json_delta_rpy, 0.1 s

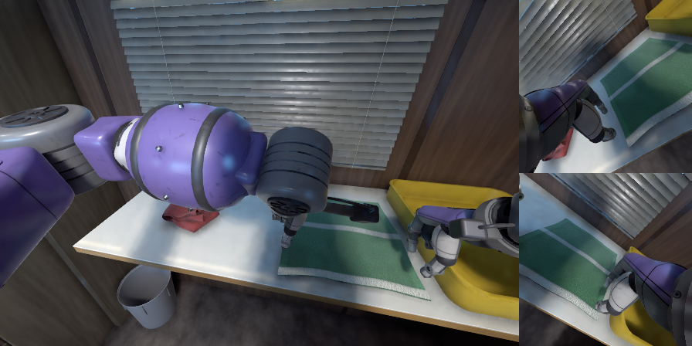R 475 -215 931, 0 0 -100, 100 1 0, 20, tips 15 23 125, 15 71 126, 7 44 74, -10 40 66. L 479 20 938, 0 9 -100, -100 0 0, 20, tips 15 -22 125, 15 -71 125, 7 -44 74, -10 -40 66. Base. Head 12 30. Camera 203 18 1229, 85 17 -50, 20 -98 0

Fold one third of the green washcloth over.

{"right": {"position": {"x": 0.0, "y": 0.1, "z": -0.3}}, "left": {"position": {"x": -2.3, "y": -4.9, "z": -1.4}, "rotation": {"roll": -1.2, "pitch": 0.2, "yaw": 0.2}}}
